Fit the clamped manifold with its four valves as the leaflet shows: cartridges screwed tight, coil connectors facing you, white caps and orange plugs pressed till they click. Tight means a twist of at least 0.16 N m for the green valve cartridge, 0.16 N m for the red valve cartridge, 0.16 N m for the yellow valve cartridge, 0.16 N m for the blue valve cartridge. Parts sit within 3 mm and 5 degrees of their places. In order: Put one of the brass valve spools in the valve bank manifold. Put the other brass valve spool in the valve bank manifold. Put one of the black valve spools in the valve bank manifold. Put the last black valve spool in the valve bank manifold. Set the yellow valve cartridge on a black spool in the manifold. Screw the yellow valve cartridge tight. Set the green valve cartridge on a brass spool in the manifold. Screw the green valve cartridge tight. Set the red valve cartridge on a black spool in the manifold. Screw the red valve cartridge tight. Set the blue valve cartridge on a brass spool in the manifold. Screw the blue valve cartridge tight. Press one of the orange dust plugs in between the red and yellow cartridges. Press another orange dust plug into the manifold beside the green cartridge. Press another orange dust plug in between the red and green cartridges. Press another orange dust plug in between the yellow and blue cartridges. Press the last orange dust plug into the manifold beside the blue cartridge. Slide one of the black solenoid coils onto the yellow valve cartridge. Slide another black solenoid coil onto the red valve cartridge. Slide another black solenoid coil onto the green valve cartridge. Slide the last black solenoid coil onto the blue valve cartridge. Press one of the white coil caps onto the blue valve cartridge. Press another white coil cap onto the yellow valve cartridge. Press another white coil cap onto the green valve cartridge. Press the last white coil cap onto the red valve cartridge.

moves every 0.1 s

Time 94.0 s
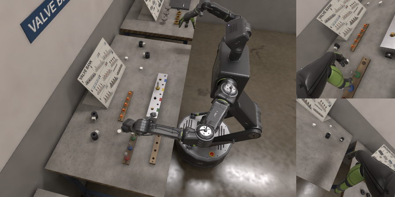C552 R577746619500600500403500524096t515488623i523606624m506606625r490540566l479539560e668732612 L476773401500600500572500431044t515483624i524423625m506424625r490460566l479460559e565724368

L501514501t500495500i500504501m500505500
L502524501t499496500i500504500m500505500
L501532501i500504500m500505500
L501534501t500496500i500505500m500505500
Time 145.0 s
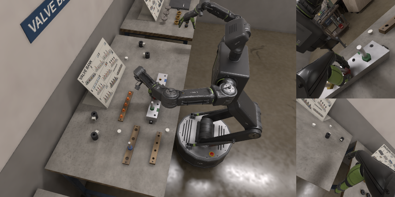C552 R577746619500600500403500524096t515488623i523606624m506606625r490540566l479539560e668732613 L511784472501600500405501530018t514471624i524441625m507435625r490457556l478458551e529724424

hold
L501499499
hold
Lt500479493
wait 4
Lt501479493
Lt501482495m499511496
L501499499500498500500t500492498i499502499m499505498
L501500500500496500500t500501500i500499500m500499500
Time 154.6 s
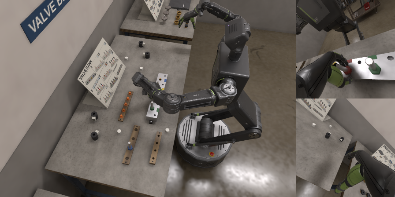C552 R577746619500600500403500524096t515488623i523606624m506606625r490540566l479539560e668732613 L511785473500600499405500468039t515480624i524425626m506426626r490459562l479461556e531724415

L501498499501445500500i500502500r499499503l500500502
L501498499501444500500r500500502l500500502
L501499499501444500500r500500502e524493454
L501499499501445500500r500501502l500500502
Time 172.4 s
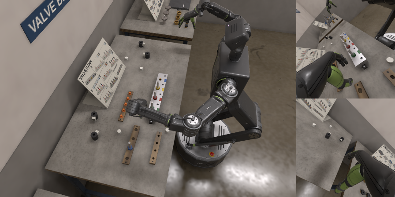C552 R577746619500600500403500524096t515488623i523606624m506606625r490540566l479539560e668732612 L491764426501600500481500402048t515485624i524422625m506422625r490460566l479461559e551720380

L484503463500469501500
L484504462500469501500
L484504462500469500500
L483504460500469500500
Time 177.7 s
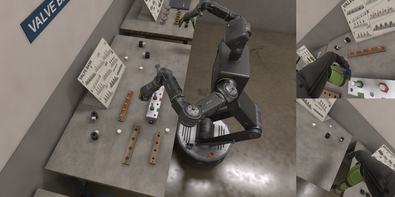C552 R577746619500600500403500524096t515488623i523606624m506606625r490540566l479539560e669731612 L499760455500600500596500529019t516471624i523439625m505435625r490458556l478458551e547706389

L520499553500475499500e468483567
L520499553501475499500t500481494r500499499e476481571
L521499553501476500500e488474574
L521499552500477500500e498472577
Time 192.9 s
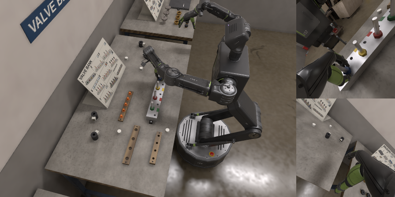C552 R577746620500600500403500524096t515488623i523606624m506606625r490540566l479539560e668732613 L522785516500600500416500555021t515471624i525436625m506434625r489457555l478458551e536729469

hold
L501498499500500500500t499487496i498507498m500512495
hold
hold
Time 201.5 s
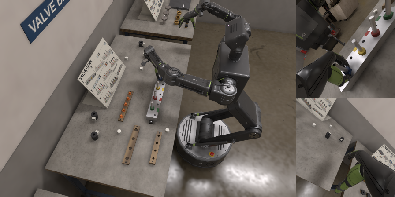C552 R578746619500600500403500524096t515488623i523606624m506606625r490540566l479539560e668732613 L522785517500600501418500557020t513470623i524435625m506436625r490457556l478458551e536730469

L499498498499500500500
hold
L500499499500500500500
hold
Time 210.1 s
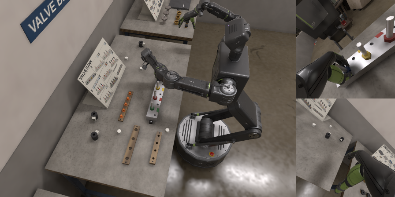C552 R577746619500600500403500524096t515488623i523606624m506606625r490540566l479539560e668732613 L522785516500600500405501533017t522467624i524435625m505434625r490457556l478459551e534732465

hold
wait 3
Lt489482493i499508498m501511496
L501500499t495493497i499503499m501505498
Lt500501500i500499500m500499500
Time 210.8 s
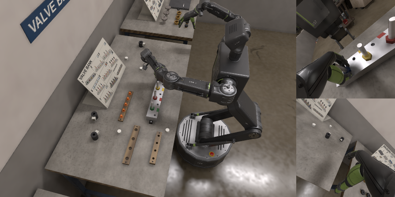C552 R577746619500600500403500524096t515488623i523606624m506606625r490540566l479539560e668732613 L522785516501600500404501527018t521468624i524435625m506434625r490457556l478459551e534732463

Lt500503500i500497500m500497500
Lt499504500i500495500m500495500
L501499499t496514500i500488500m500488500r500502504l500500502
L501490499t493517500i500488500m500487500l500501503
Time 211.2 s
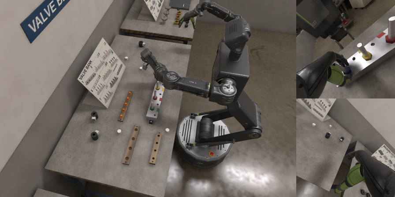C552 R577746619500600500403500524096t515488623i523606624m506606625r490540566l479539560e668732613 L522785516501600500404501528036t520476624i525426625m505425625r490458558l478459552e534732463

L501477499t492516500i499493500m501491500r500502507l501502506
L501460498500498500500t496505500i499500500m501500500
L499451496500494500500t499499500m501504500l500500503e499473498
L491457490500485500500r500500502l500500502
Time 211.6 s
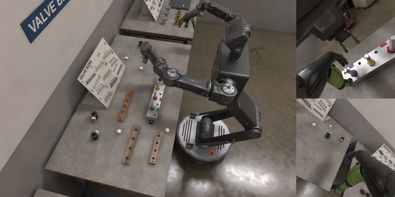C552 R577746619500600500403500524096t515488623i523606624m506606625r490540566l479539560e668732613 L521768516500600500402500521046t515485624i524424625m507423625r490459563l478460557e533724462

L481469482500475500500t501498500m500502500r500500502l500500502
L474488476501470499500
L471501474501469499500r500500502
L472508474500468499500e493506464
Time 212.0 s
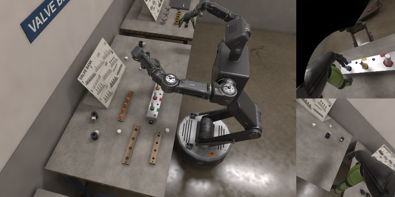C552 R577746619500600500403500524096t515488623i523606624m506606625r490540566l479539560e668732613 L509764506501600501403501476045t515483624i524424625m506424625r490460566l478460559e530722449

L474509476500467500500e494504463
L475510477500467500500e497506462
L475509477501467500500e499505462
L475508477501467500500
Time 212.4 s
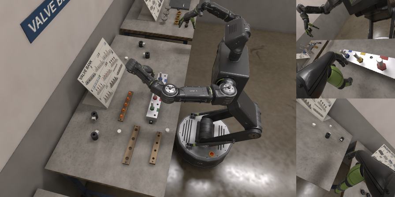C552 R577746619500600500403500524096t515488623i523606624m506606625r490540566l479539560e668732613 L498769497501600501426502432045t515483624i524424625m506424625r490460566l478460559e529725432

L476508477501468500500
L476509478501467500500
L476509478501467500500
L476509478501467500500e507501469
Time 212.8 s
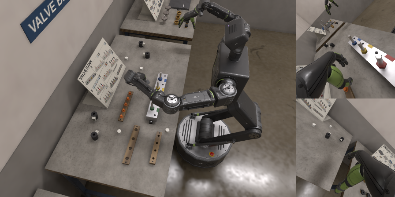C552 R577746619500600500403500524096t515488623i523606624m506606625r490540566l479539560e668732613 L487773487501600503468503405045t515483624i524424625m506424625r490460566l478460559e531727417

L476509478501468500500e508500471
L475508477501468501500e509500473
L474509476501468501500e508499477
L473511475501468500500e508498481
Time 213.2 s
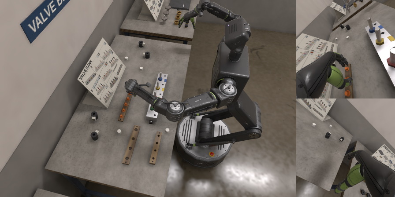C552 R577746619500600500403500524096t515488623i523606624m506606625r490540566l479539560e669732612 L475778478500600504517504401045t515483624i524424625m506424625r490460566l478460559e534727405

L472510475501468500500
L472511474500471501500
L473512476500475501500
L481513482500482501500
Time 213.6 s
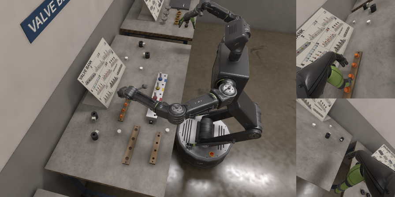C552 R577746619500600500403500524096t515488623i523606624m506606625r490540566l479539560e668733613 L463783467498600504555504416045t515483624i524424625m506424625r490460566l478460559e536727401

L489513490500490500500
L496507496500496500500
hold
hold
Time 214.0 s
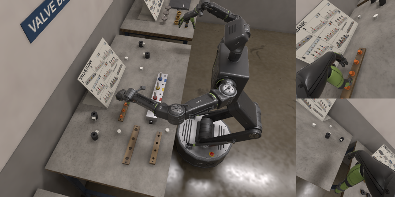C552 R577746619500600500403500524096t515488623i523606624m506606625r490540566l479539560e668733613 L461786466497600504559504420045t515483624i524424625m506424625r490460566l478460559e536728401

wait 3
L501498499
hold
hold
L501499499
hold
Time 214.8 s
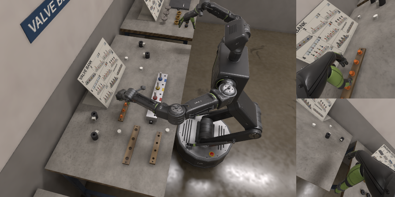C552 R577746619500600500403500524096t515488623i523606624m506606625r490540566l479539560e668733613 L462786466497600503559504420045t515483624i524424625m506424625r490460566l478460559e536728401

L501504499t500489500i500510500m500505500
L502511498
L502515498t500495500i500504500m500505500
L502514498t500498500i500502500m500505500
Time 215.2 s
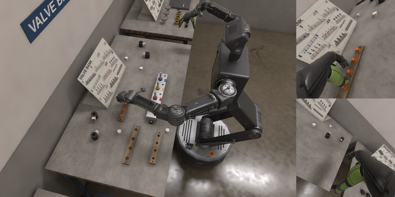C552 R577746619500600500403500524096t515488623i523606624m506606625r490540566l479539560e668733613 L462791466498600503559504420029t515475624i524432625m506429625r490460566l478460559e536730401

L501508499t500499500i500501500m500505500
L501503499t500496499i500503499m500502499r500500499
Lt500498500i500501500m500502500r499500500
Lt500494499i500503500m500504499r500500499
Lt500501501i500500501m500501501r500501500
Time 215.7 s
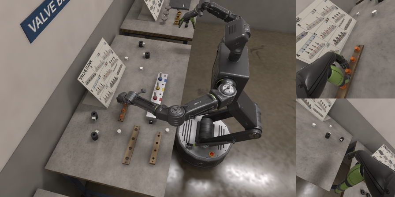C552 R577746619500600500403500524096t515488623i523606624m506606625r490540566l479539560e668733613 L462793466497600504559504420022t515471624i524434625m506434625r490460566l478460559e536731401

L501500499501499501500t500498500i500501500m500501500r500500499
L500501499t499498501i500504500m500504501r500500501
L500501499i500505500m500505500
Lt500497500m500505500
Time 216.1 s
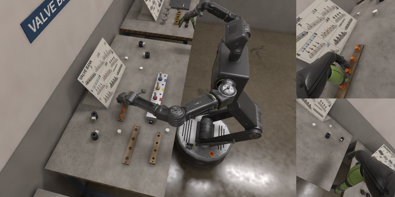C552 R577746619500600500403500524096t515488623i523606624m506606625r490540566l479539560e668733613 L462793466497600504560505420016t515469624i524438625m506438626r490460566l478460559e536732400

Lt500496500i500505500m500506500
Lt500496500i500505500m500505500
Lt500496500i500505500m500505500
Lt500501500i500505500m500501500
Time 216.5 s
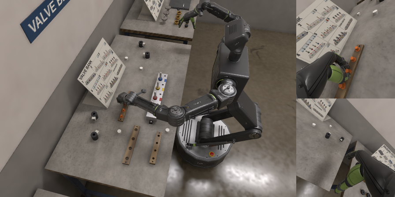C552 R577746619500600500403500524096t515488623i523606624m506606625r490540566l479539560e668733613 L462793466497600504560506420008t515466625i524443626m507443626r490460567l478460559e536732400

Lt500496499i499502499m500503499r500500499
Lt501489496i499504498m499505497r500500498l501500499
Lt502483494i498505497m499507496r500500497l501500497
Lt501487496i499505498m499506497r500500497
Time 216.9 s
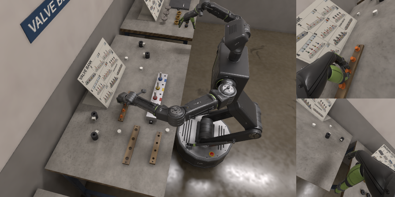C552 R577746619500600500403500524096t515488623i523606624m506606625r490540566l479539560e668733613 L462793466497600504560505420005t515464624i524444625m506444625r490460565l479460558e536732400

L501499499i499506498r500500497
Lr500500497l500500498
Lr500500497l500500498
hold
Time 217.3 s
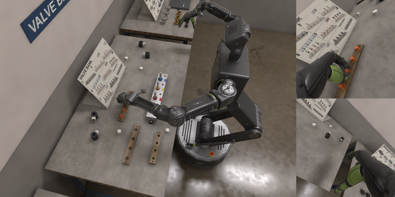C552 R577746619500600500403500524096t515488623i523606624m506606625r490540566l479539560e668733613 L462793466497600504560505420005t515464624i524444625m505444625r490460561l479460555e536732400

Lr500500497l500499498
L502493499
L503483500e500488498
L511473503499496500500r500499498l500499498
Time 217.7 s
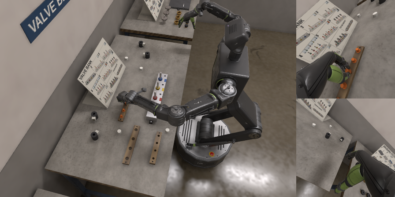C552 R577745619500600500403500524096t515488623i523606624m506606625r490540566l479539560e668732613 L463789466497600504561505421005t515464624i524444625m505445625r490460558l479459553e536729400

L527468507499488500500
L538469509500482500500i498507498
L541471510501479500500t501487496i498508497m500506497r499499499
L540475511500478499500t501485495i498509497m500507497e509483491
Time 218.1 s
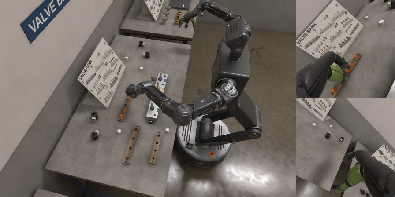C552 R577746619500600500403500524096t515488623i523606624m506606625r490540566l479539560e669732612 L479776470496600503579505439004t515464624i524444625m505445625r490459557l478458551e542716393

L541475512500476499500i498509496r499498499
L542473513501473500500
L543472512501472500500
L544474513500473499500
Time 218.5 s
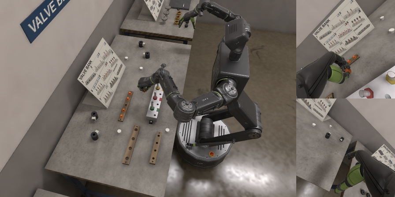C552 R577746619500600500403500524096t515488623i523606624m506606625r490540566l479539560e668732613 L497765476495600502596505474004t515463624i524444625m505445625r490457556l478458551e543709393

L546477514500473499500e493473528
L547486514500474499500e491474535
L546506513500476499500e488483541
L540524512500479499500e486491545
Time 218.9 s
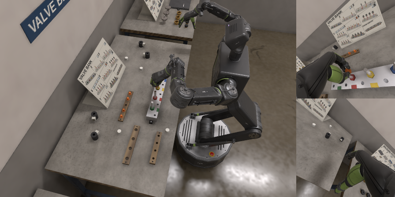C552 R577746619500600500403500524096t515488623i523606624m506606625r490540566l479539560e668732612 L517763481494600500599506510004t515463624i524444625m505445625r490457556l478458551e540699406

L527538508499485498500e486503540
L514542503499491498500
L505534500500496499500
L501521499
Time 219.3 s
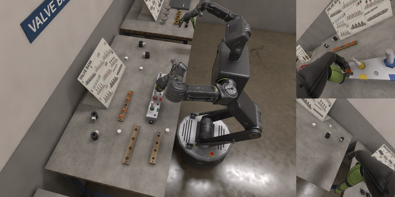C552 R577746619500600500403500524096t515488623i523606624m506606625r490540566l479539560e668732613 L522779483495600499597505522004t515463624i524444625m505445625r490457556l478458551e534704418

L501509499
hold
hold
hold
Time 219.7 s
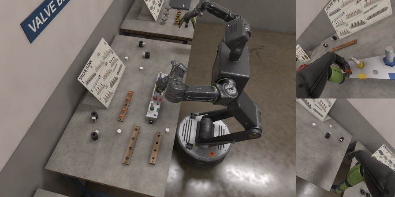C552 R577746619500600500403500524096t515488623i523606624m506606625r490540566l479539560e668732613 L522780483496600499597505522004t515463624i524444625m505445625r490457556l478458551e534705419

hold
L501502498
L502504497
hold
L501501498
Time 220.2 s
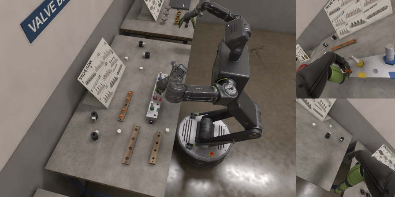C552 R577746619500600500403500524096t515488623i523606624m506606625r490540566l479539560e668732613 L523781482496600499597504522004t515463624i524444625m505445625r490457556l478458551e533706419

L500502498
L499504497
L499504498i497510496
L500505499
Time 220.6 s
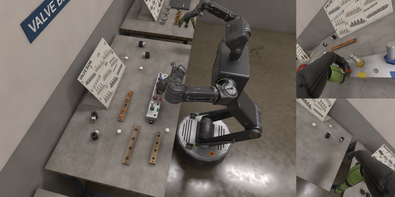C552 R577746619500600500403500524096t515488623i523606624m506606625r490540566l479539560e668732613 L522783482496600499597504522004t515463624i524444625m505445625r490457556l478458551e533707419

L501505500
L500505500
L500505499
L501506499
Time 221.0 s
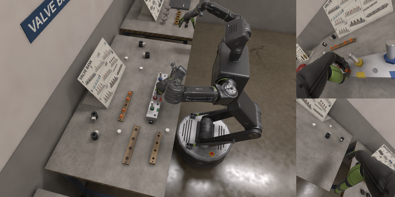C552 R577746619499600500403500524096t515488623i523606624m506606625r490540566l479539560e668732613 L522785482495600499597505522004t514463624i523444625m505445625r490457556l478458551e533708419

L501507499
R499499499
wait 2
Lt501490497i499507498m500505498
L501504499t500497499i500502499m500501499
Lt500501500i500499500m500499500
Lt500504500i500497500m500497500
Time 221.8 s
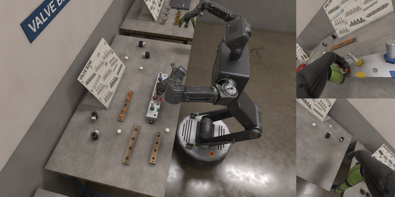C552 R577746619499600500403500524096t515488623i523606624m506606625r490540566l479539560e668732613 L522785482495600499597505522006t514464624i524443625m505444625r490457556l478458551e533709419

Lt500506500i500495500m500493500
L501501500t501509500i500491500m500488501r500502503l500502504
L501491500t501509501m501487502r500502506l500501503e502491500
L500477498t501509501m501490502r500501504l501502506e506483496
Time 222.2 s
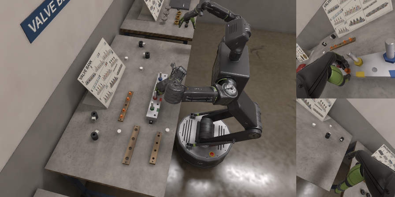C552 R577746619500600500403500524096t515488623i523606624m506606625r490540566l479539560e668732613 L522784482496600499597504522023t515472624i524435625m505433625r490459559l478460554e533708420

L496460496t500501500i500499500m501499500r500500502e510477488
L490451492500499500500m500503500r500500502l501501504e514475482
L477456483t500497500
L464469475500499500500m500502500r500500502l500500502
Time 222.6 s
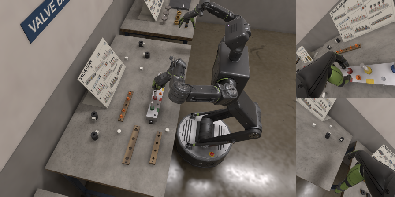C552 R577746619500600500403500524096t515488623i523606624m506606625r490540566l479539560e668732613 L517766479495600499597505523025t515474624i524434625m506433625r490459563l479461558e538698411

L455488470500498500500r500500502
L450504468r500500502
L450515467500499500500r500500502
L451519468500498500500e502515485
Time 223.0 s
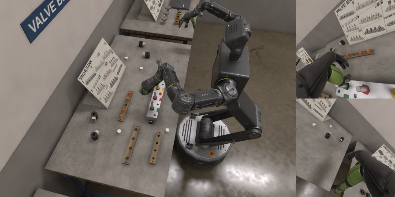C552 R577746619500600500403500524096t515488623i523606624m506606625r490540566l479539560e668732613 L496766466496600499597504525024t515473624i524434625m506434625r490459565l478461560e541704399

L452520469500498501500e501514489
L452521469500498501500e499515493
L453522468e497516497
L453521469500499501500e496515500
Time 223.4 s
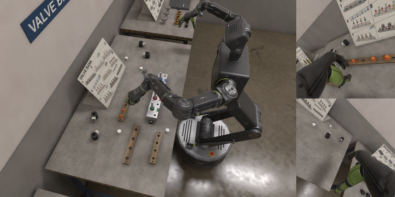C552 R577746619500600500403500524096t515488623i523606624m506606625r490540566l479539560e668732613 L475775453497600499596504527024t515473624i524434625m506434625r490459565l478461560e541710396

L456521471500499501500e494515504
L460520474500499501500e493516506
L473518483500499501500e494511507
L486515491e496508505
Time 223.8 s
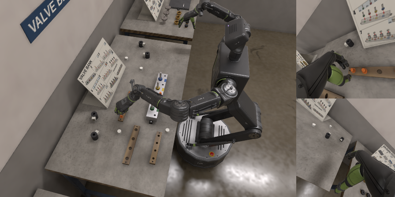C552 R577746619500600500403500524096t515488623i523606624m506606625r490540566l479539560e668732613 L458784442496600499596504529024t515473624i524434625m506434625r490459565l478461560e538716398

L495509497
hold
hold
hold
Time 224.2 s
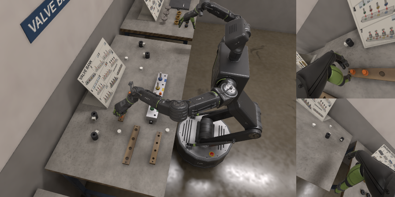C552 R577746619500600500403500524096t515488623i523606624m506606625r490540566l479539560e668732613 L457786441496600499596505529024t515473624i524434625m506434625r490459565l478461560e538717399

hold
hold
L500507501t500495500i500504500m500505500
L498515503
L498517502t500495500i500504500m500505500
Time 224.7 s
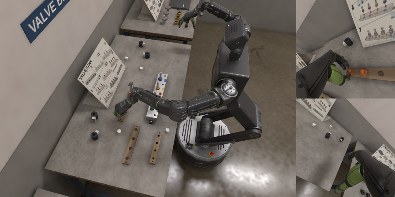C552 R577746619500600500403500524096t515488623i523606624m506606625r490540566l479539560e668732613 L457789442496600498596505529017t515469624i524437625m506437625r490459565l478461560e537719400

L499513500t500496500i500505500m500505500
L500508499t500496500m500505500
L501502499t500496500i500505500m500505500
Lt500495500i500505500m500506500
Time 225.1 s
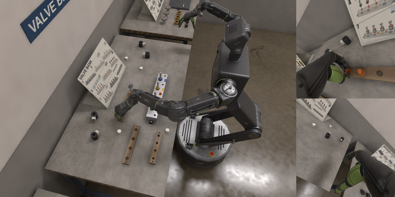C552 R577746619500600500403500524096t515488623i523606624m506606625r490540566l479539560e668732613 L456793442496600499596505529008t515465625i524441625m506442626r490459565l478461560e536721401

Lt500501500i499505500m500500499
Lt500495498i499501499m500503498
Lt501488496i499503498m500505497r500500498l501500498
Lt501485495i499504498m500506497r500500497
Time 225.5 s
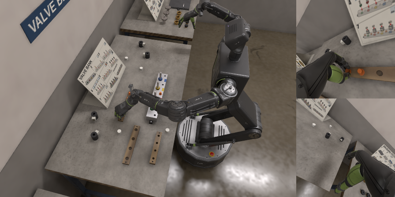C552 R577746619500600500403500524096t515488623i523606624m506606625r490540566l479539560e668732613 L456793442496600499596505529007t515465624i524443625m506443625r490459565l478461559e536721401

Lt501487496l501499497
Lm499507497r500500497
Lt501489496i498506498r500500497l501500497
L501497500l500500498
